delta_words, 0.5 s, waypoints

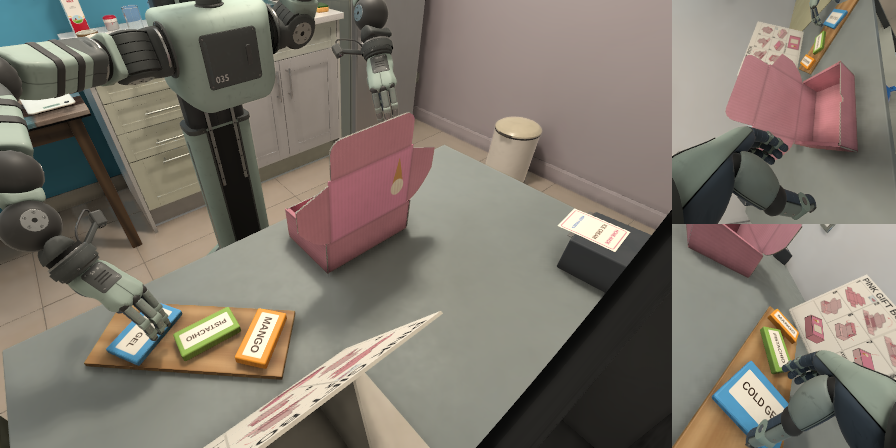R -329 503 370, 1 100 1, 93 0 -36, 78, tips 12 -6 104, 18 84 105, 3 84 105, -11 85 103. L 90 358 781, 19 98 0, -2 1 100, 60, tips 12 -3 104, 18 -76 105, 4 -76 105, -11 -76 102. Base. Camera 1379, -2 65 76, 100 3 0

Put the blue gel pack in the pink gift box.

R left 3 down 35 near 2 ccw 1 close 9t500508501i500496500m500497500r500496500 L right 0 tipaway 0 open 1t500500500i500500500m500500500r500500500 B500500500
